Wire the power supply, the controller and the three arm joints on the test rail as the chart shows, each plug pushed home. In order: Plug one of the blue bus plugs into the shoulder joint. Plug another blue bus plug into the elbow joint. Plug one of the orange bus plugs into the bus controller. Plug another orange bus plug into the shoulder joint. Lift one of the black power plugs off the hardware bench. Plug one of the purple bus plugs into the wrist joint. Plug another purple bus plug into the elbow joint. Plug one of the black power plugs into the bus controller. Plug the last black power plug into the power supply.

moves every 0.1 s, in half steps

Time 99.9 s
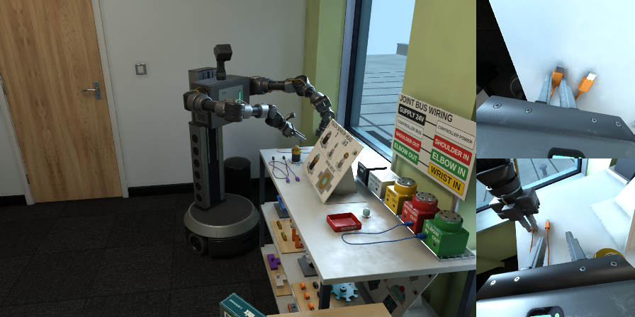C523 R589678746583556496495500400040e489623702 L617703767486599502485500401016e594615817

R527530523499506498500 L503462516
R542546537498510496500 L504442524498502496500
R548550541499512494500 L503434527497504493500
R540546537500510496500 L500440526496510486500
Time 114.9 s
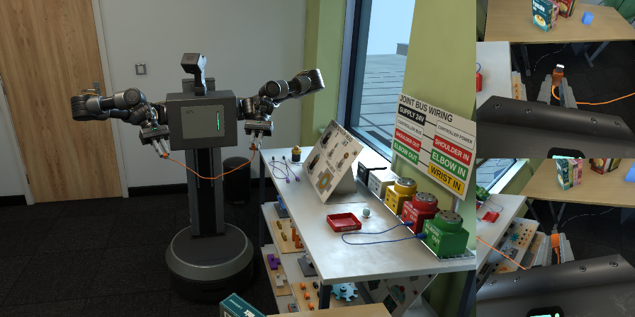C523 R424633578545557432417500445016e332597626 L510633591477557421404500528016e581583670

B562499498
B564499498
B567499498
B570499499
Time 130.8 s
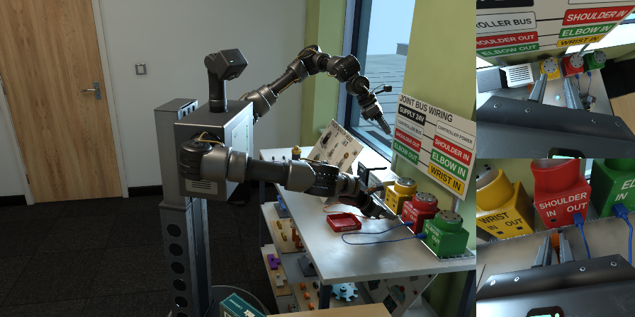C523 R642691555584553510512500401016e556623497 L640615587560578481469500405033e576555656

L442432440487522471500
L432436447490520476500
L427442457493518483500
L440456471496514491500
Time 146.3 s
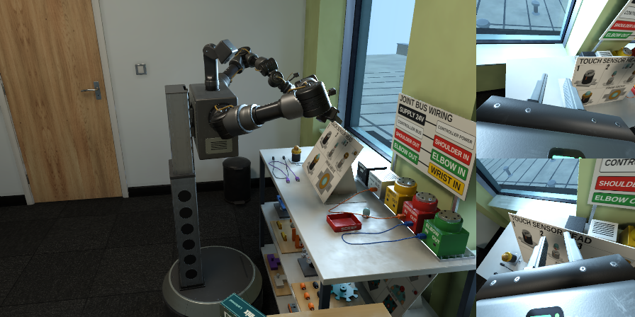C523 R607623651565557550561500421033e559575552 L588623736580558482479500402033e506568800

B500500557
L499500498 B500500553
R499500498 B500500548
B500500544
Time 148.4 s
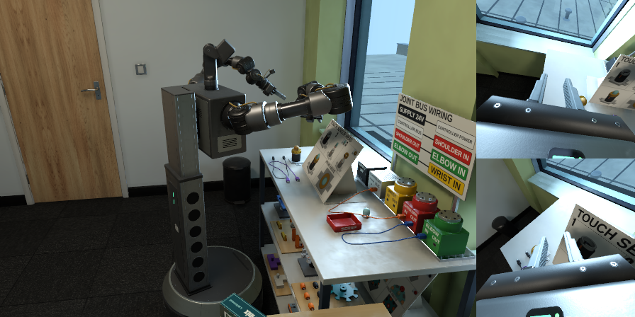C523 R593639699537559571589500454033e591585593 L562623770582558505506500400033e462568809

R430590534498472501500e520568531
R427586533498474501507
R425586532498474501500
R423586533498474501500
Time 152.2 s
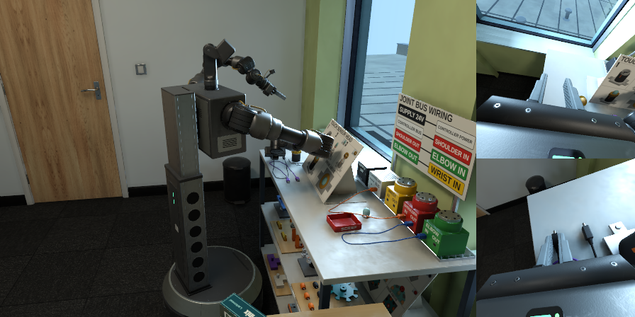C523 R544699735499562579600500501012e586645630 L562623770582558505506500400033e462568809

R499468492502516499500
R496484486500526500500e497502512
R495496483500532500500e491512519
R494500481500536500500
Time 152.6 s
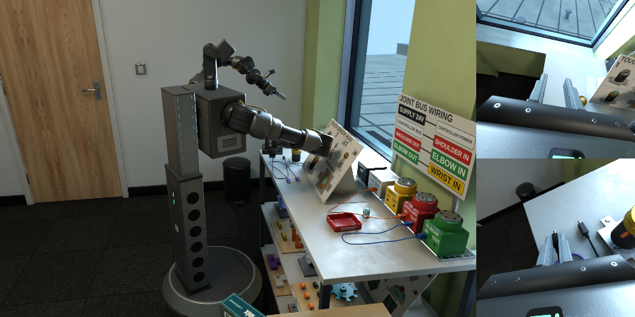C523 R543696733511561578599500486012e585645633 L562623770582558505506500400033e462568809

R495500478500536500500
R493498479500536500500
R496498480500532500500e449584513
R495498483500526500500e413640489
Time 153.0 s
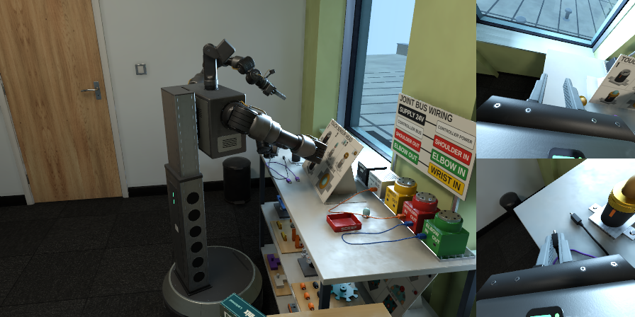C523 R542695729529561573593500463012e580654637 L562623770582558505506500400033e462568809

R504502474500526500500e378670463
R515506454500528500500e380644447
R520510439499528498500e417592442
R517510443499522498500e466538456
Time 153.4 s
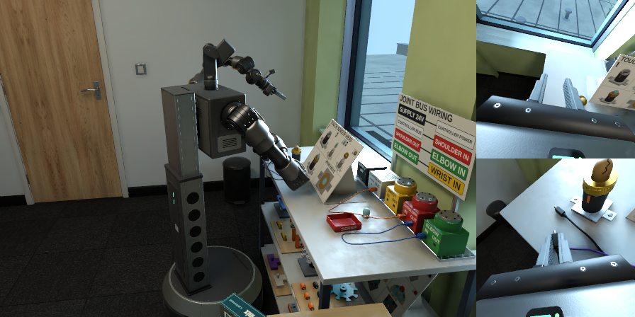C523 R544696721541561567585501447012e559681627 L562622770582558505506500400033e462568809

R513516455499516498500e496508471
R509520475e521484493
R504524490e527478508
R501518497e519484509
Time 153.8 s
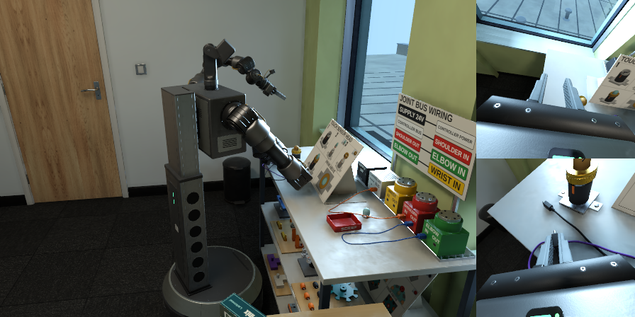C523 R546700714547561564581500441012e562680625 L562623770582558505506500400033e462568809

Re503496503
hold
hold
hold
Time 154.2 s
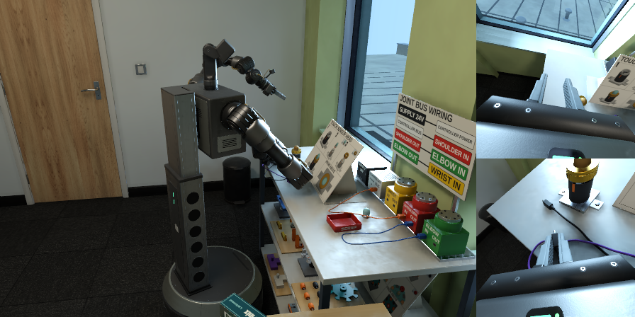C523 R546700714546561564581500441012e562679625 L562622770582557505506500400033e462568809

R503504501
R506500508498498501500
R509496520498496501500
R509492527500494500500
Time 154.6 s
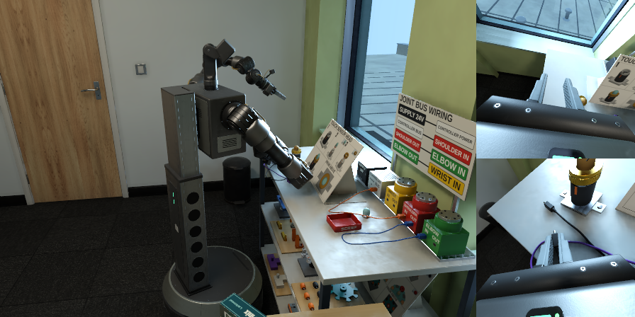C523 R547700717545562565582500443012e562679626 L562623770582558505506500400033e462568809

R508488529502492499500
R505488528500488500500
R505490526498488501500
R503490523498488501500e546436531
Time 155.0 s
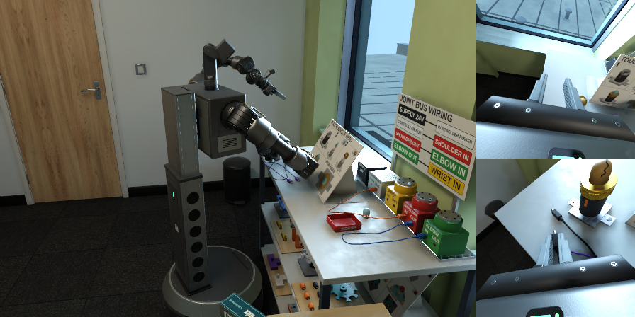C523 R548698722540561568586500449012e570670633 L562623770582558505506500400033e462568809

R502492519498488501500e551424528
R499492513496488502500e549426523
R498494505495486504500e541430509
R496496500497486503500e535440496
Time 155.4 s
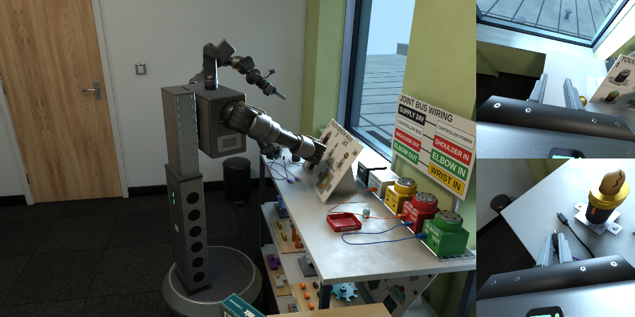C523 R548696725534563570590500457012e579655638 L562623770582558505506500400033e463568809

R495498493496484502500
R495498487496484502500e525472472
R494498481498484501500e521478458
R492500477498482501500
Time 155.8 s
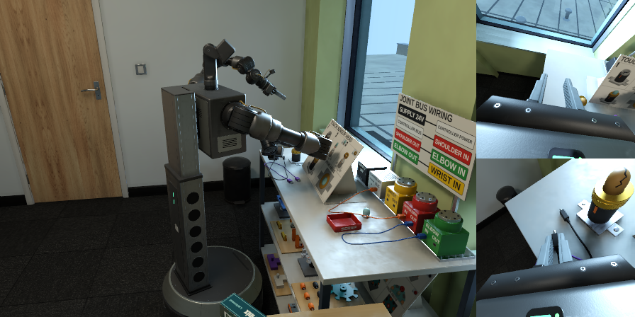C523 R547696722526565572594500467012e584648633 L562623770582558505506500400033e462568809

R493502475500482500500
R495502474501482502500
R496502471503482501500e504512427
R497500473504482500500e500510428
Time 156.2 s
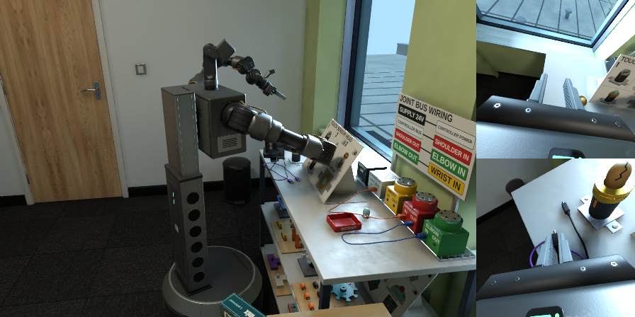C523 R546697717516565574598500479012e586649620 L562623770582558505506500400033e462568809

R497502473504482498500
R500502474504484500500
R501502478504486500500
R501500487
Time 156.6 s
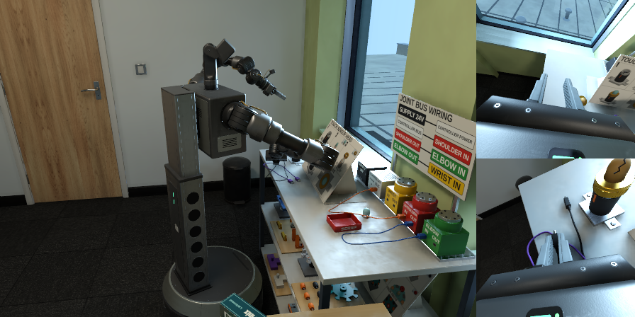C523 R546697712508563578599500489012e585651608 L562623770582558505506500400033e462568809

R500500496502496499500
hold
hold
hold
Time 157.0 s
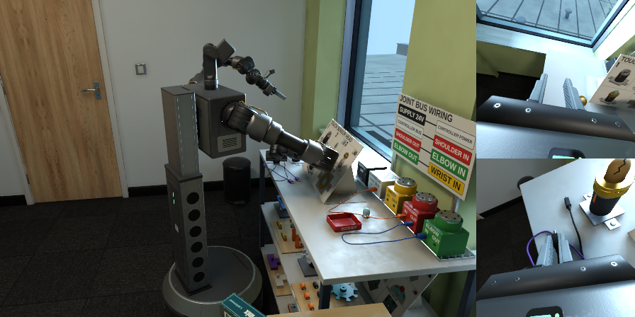C523 R546697712508562578600500490012e585651606 L562623770582558505506500400033e462568809

R488508498502494499500
R478514499502488499500
R473512498502484499500
R475506498500486500500
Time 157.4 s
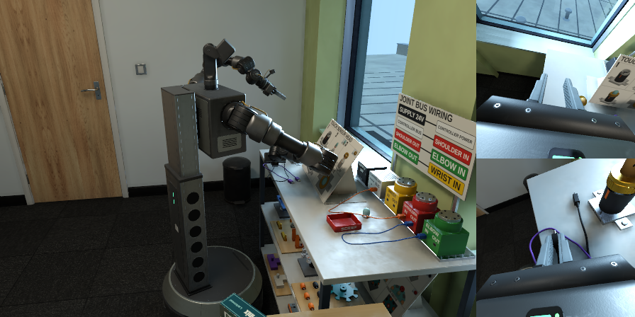C523 R542699711502561579600500498012e583654604 L562623770582558505506500400033e463568809

R484502498500490500500
R493500499
hold
hold
hold
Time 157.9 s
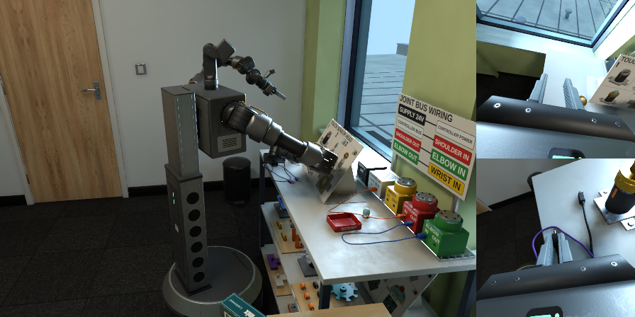C523 R540700711499561579600500502012e583654604 L562623770582558505506500400033e463568809

R500504500
R500508500500502500510
R500508500500502500509
hold
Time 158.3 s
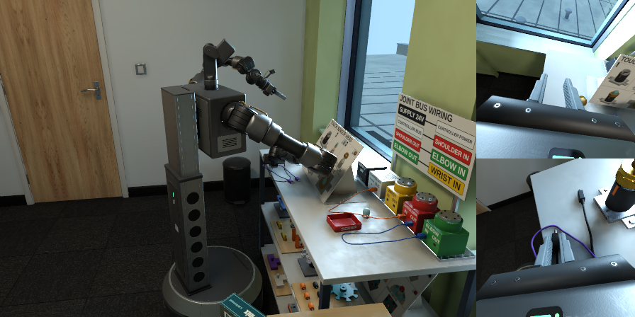C523 R540701711500562579600500501021e583655604 L562623770582558505506500400033e463568809

hold
R500496500
R500476500
R500452500
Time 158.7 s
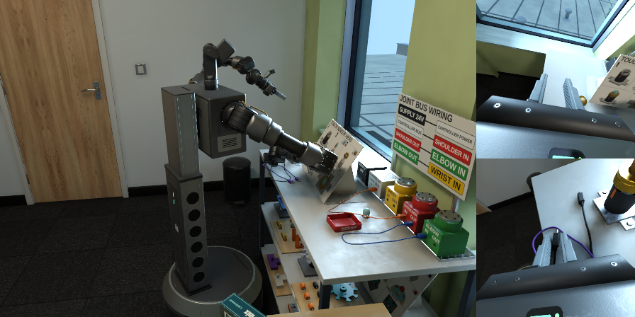C523 R540698711500561579600500501021e583654604 L562623770582558505506500400033e463568809

R500428500498500501500
R501418497497500503500e549392549
R511442489489506511500e543376551
R520474481480512519500e533384542
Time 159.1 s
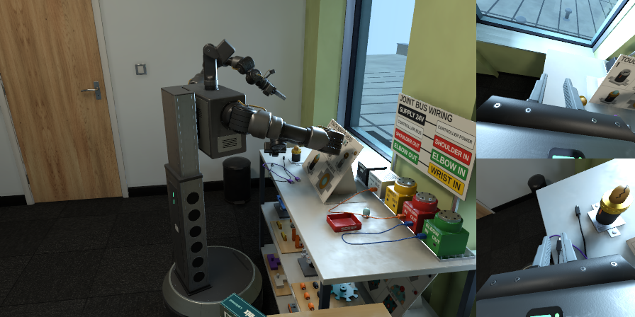C523 R541685710499563577600503499021e592635612 L562623770582558505506500400033e462568809

R527492476473518524500
R528492475473522524500
R526484478473524524500
R523476482474524522500
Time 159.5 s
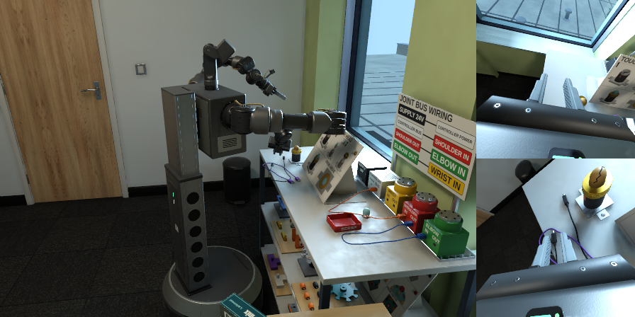C523 R547682705497577564596520481021e595616619 L562623770582558505506500400033e462568809

R520466485476526521500
R516460487477528518518
R512454488477530518500
R508450488477530516519
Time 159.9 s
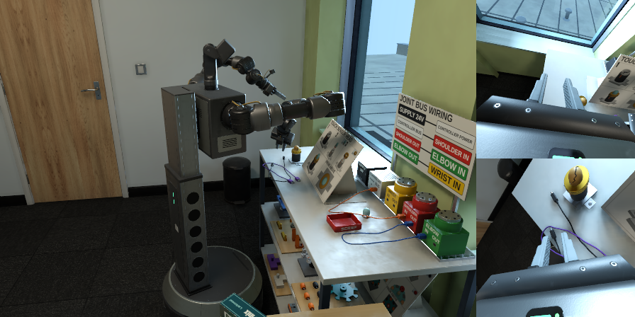C523 R550674702498585552587527459030e594597625 L562623770582558505506500400033e462568809

R502446488478532514500
R497446488479532511500
R492446486478532509500e468408533
R489446485478532509500e462410529 L500502496500502500500
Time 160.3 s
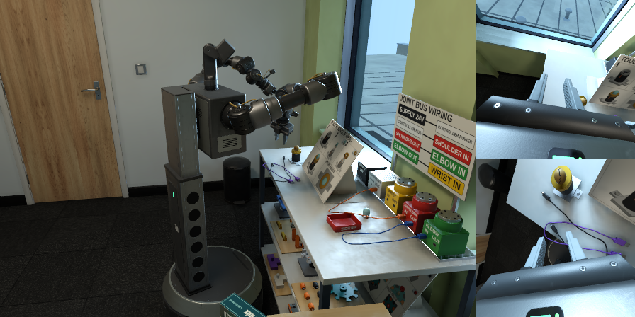C523 R549663700501592539573526437040e589579631 L562623770582558505506500400033e462568809

R484446483479534507500 L500514480500508500500
R482448479480536504500 L502528460500516500500
R480452478481536502500 L503544436500526500500
R479454476481534502500 L505558420501536502500
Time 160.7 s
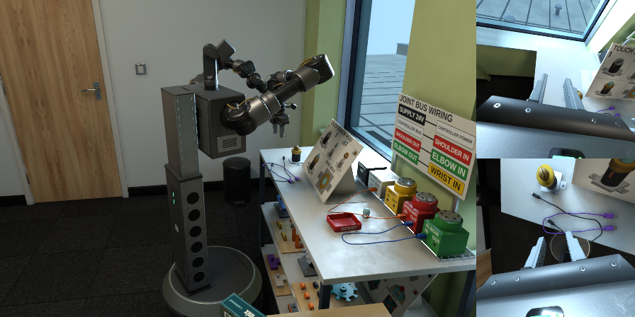C523 R546652696506597525554518418040e580563636 L563629760581558494493500400033e465572810

R479458476480534500500 L505564411501540502500
R480464474481536497500 L504564407498540501504e542550502
R480468474482536494500 L504566407498540501500e545552498
R481470471482536494500 L502566408500540500507
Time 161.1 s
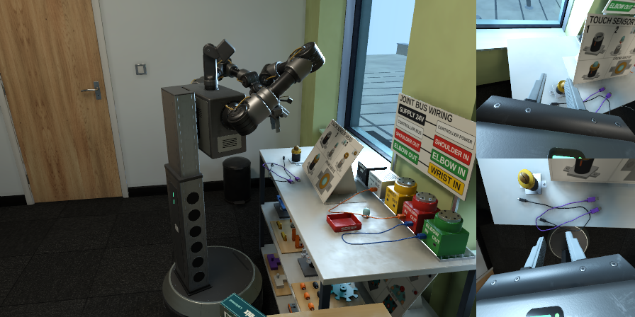C523 R542645690513599510532505405040e571551641 L564643742576559472466500406040e474582810

R483474470484536494500 L502564408500540500500
R487476471485536491500 L501564406501540502500
R490480472486536488500 L503564410501540502500
R492482471486536488500 L500566409500540500500
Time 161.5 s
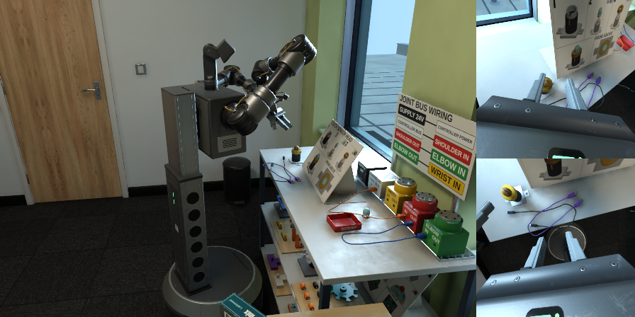C523 R539641685520598498509496401040e562544645 L564654725566560455444500417040e485594807

R495486472488536488500e460474519 L498566409498540501500e557556469
R497488473490536487500 L498566409500540500500
R499490472490536487500 L501566410501540502500
R503492472492536486500 L499566411501540502500
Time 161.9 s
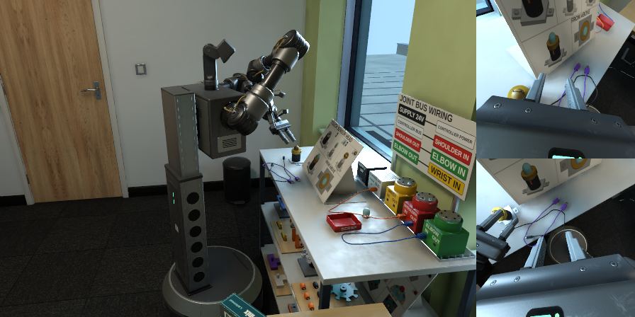C523 R538638679527595483480488403040e555540649 L565670705549561437421500439040e498605800

R507492475493536483500e459476515 L499566411500540500500
R510494476493536483500e452472514 L498564414500538500500
R511494476495536483500 L497562416500538500500
R514496477497536482500 L497558421503536501500
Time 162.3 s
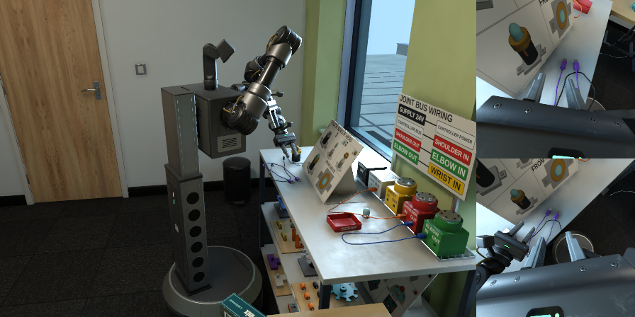C523 R541637674533590472454489412040e547536651 L564683687529561426407500463040e510615788

R518496477497536482500 L499548437503528501500
R521498478497534482500 L501534456500520500500
R522498480498532481500e479492511 L500518478
R521498482498532481500e469486509 L497504493500504500500
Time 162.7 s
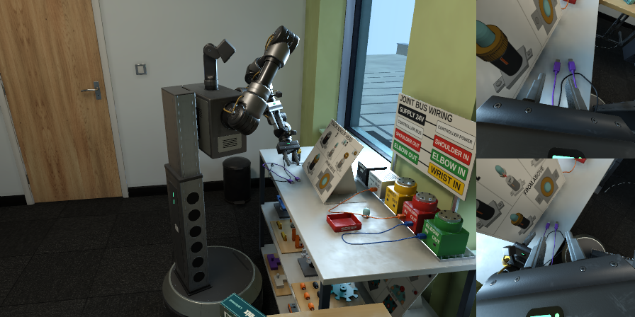C523 R545637670536586463436494424040e544535654 L565689679520561424403500475040e516620779

R518498486500526485500e475490507 L498498501
R512500488500518489500
hold
hold
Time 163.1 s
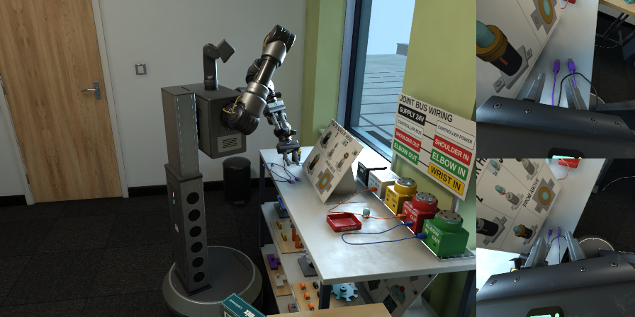C523 R548636667537583458425500434040e541534655 L565689679520562424403500475040e516620779

R500500500
hold
hold
L503510481500498500497
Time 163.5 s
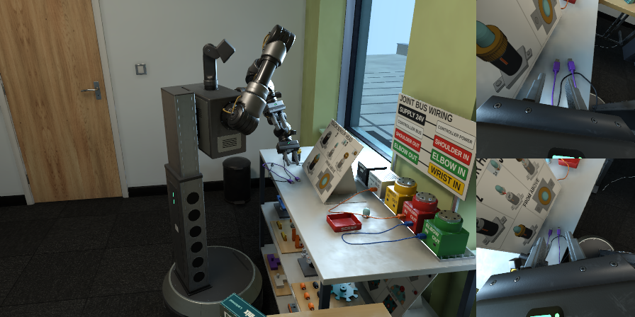C523 R547636667537583458425500433040e541534655 L564689679520562424403500475040e516620779

L508522462500496500493
L509532444e523526453
L511536443500496500500e524528449
L507534451
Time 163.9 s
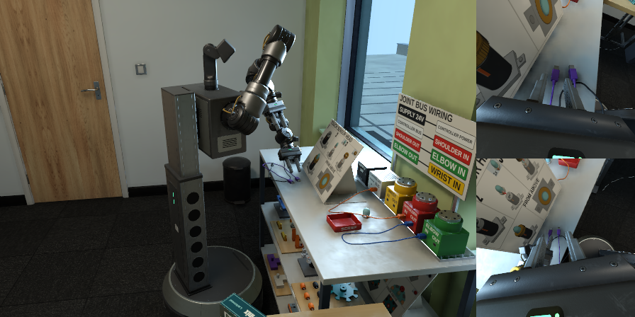C523 R547636667537583458425500433040e541534655 L566694670521561424404499473033e520625771

L507530465
L506528473
L506526478
L503516488
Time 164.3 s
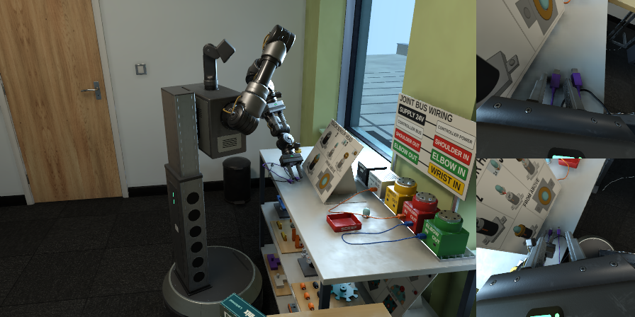C523 R547636667537583458425500433040e541534655 L568700664522561424404499472033e522630764

hold
hold
L500500500500500500467
hold
hold
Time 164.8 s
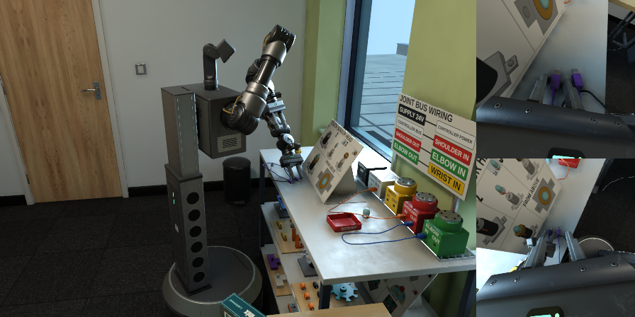C523 R547636667537583458425500433040e541534655 L568701663522561424404500472026e522630764

hold
hold
hold
hold
hold
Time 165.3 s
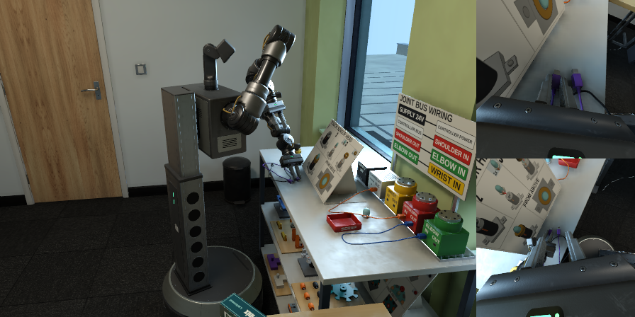C523 R547636667537583458425500433040e541534655 L568701663522561424404500472016e522630764

L506480504
R500502500 L513460510
R501518502500504500500 L520440522501496497500
R503540501500506500500 L520434533500492500500
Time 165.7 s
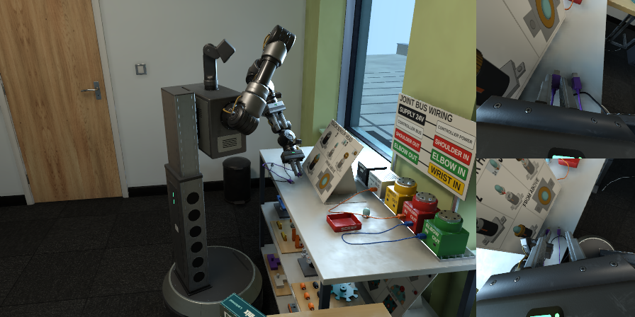C523 R548638667537583458425500434040e542535656 L570694665523562425404500471016e523625766

R503568501500508500500 L521436559500482500500
R504586500500510500500 L517446582498472501500
R504598498499512498500e535576561 L515450596497466499500
R503602497499512498500e532582560 L514450599497464499500
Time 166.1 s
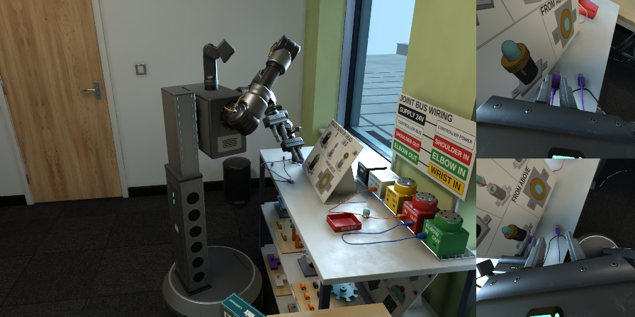C523 R549654667534583455420500440040e549548667 L574682680536561429411500455016e517618779

R504602494502512499500e537590552 L513450597499464498500
R506600493502512499500e554608540 L512450595500464500500
R511596495500510500500e551610533 L514452594500464500500
R515588500499508498500 L515452596500464500500
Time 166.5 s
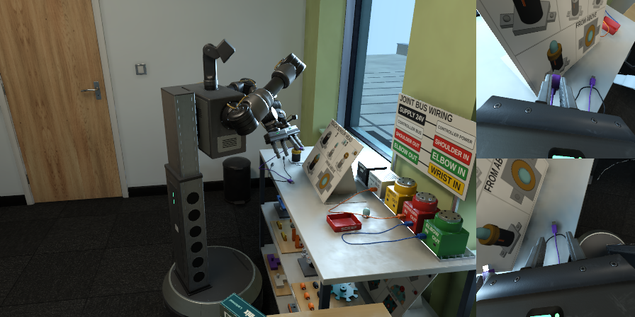C523 R549672666531582452416500446040e558569676 L576673697551560439423500436016e507611792

R515566504499506498500 L511454593499466498500
R510544504 L508456586499470498500e459462537
R505522502 L506466565500476500500
L505476543500484500500
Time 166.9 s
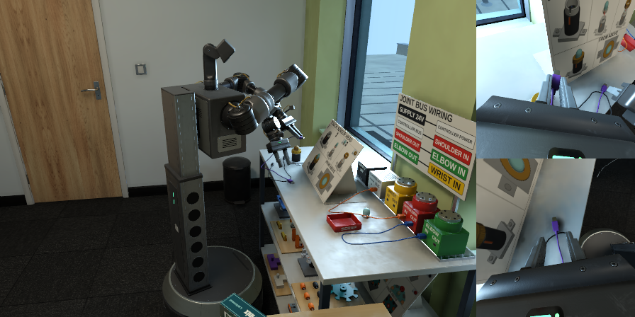C523 R552685667529582450414500449040e561579679 L578663717565559453441500419016e498604799

L505488522500492500500
hold
hold
hold
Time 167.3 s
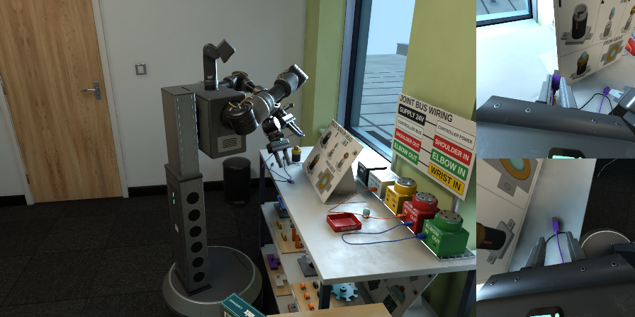C523 R552685667529582451414500449040e561579679 L578662720567559455444500417016e497603801

hold
R507516491500504500500
R513534479500506500500
R518548471500508500500
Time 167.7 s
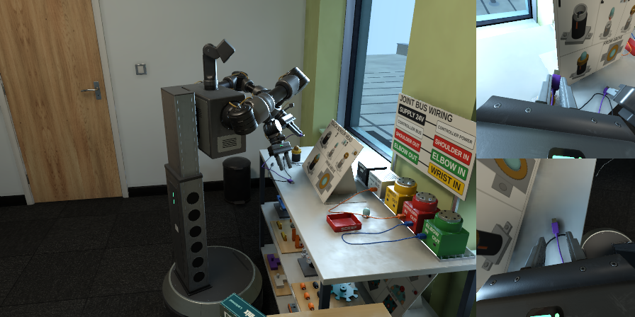C523 R554690664528582450413500451040e563582679 L578662720567559455444500417016e497603801

R519550468500506500500
R516546471500504500500e530550485
R513538479500502500500e530550483
R510532483e527546482
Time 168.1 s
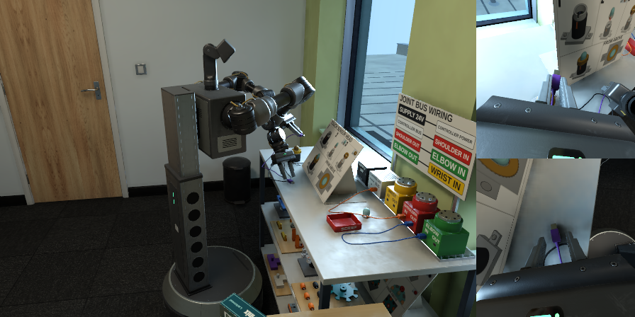C523 R557699659526582449411500454040e569592676 L578662720567559455444500417016e497603801

R507526486e517534488
R504518490e508518494
Re502506499
hold
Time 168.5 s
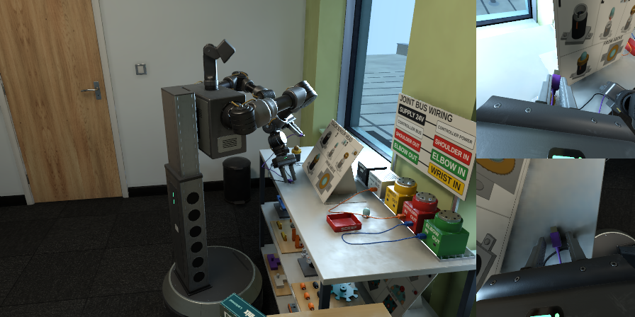C523 R558702657527582449411500454040e571597674 L579662720567559455444500417016e497603800

R498498501500500500460
hold
hold
hold
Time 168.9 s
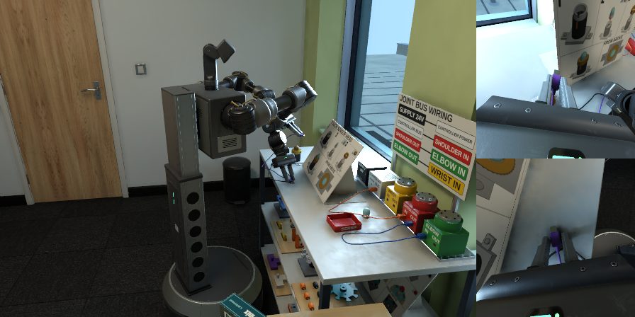C523 R558702658526582449411500454017e571597674 L579662720567559455444500417016e497603800

hold
hold
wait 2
R500476500 L494496507500496500500
R501452502 L491490515501494502500
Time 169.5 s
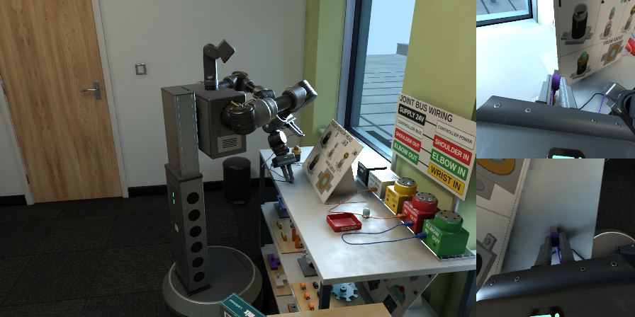C523 R558701658526582449411500454016e571595674 L578662720567559455444500417016e497602801

R504426505500496500500 L488486518501492502500
R509412511500492500500e487412484 L486486519501492502500
R525406524500480500500 L485486522503490501500
R538406538499470498500 L486482528503490503500
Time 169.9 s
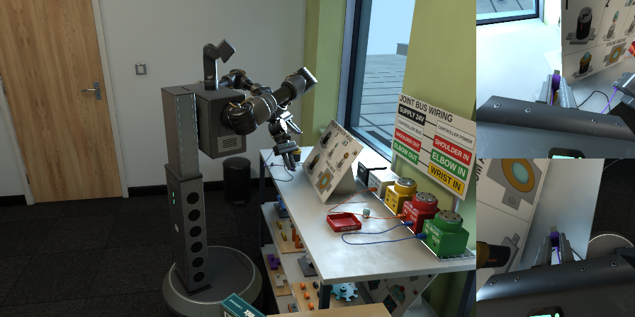C523 R561683660530582452415500448016e569579671 L576659724569561460450500414016e494599803

R544410547497464499500e455402491 L483480531502488504500
R543414549497460499500e445400493 L481478536502486504500
R542416547499460498500e450410484 L479476537502486504500
R541418546499460498500e463424474 L481474536502486504500
